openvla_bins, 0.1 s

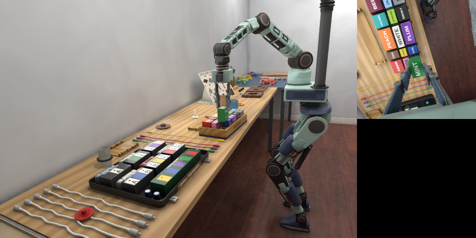R 234 -76 1270, 7 96 28, 84 9 -53, 39. Base. Camera 1235, -7 -96 -28

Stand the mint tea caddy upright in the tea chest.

128 129 128 128 128 128 62 128 128 128
